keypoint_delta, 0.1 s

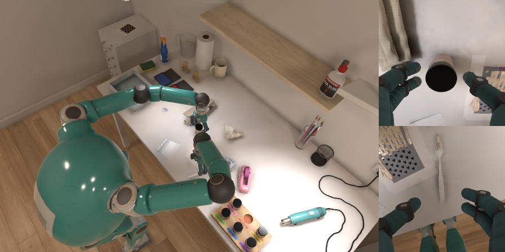R 77 1198 589, 0 100 0, 33 0 -94, 58, tips 0 -39 146, 12 36 147, -12 36 147. L 86 1249 851, -1 100 0, 63 1 -77, 60, tips 0 39 145, 12 -38 146, -12 -38 146. Base. Camera 1305, 2 82 57, 100 -3 0

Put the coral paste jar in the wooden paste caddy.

R500500500504501491498501508t500508499i500495499m500494499 L500500500503500497497500504t500501500i500500500m500500500 B500500500
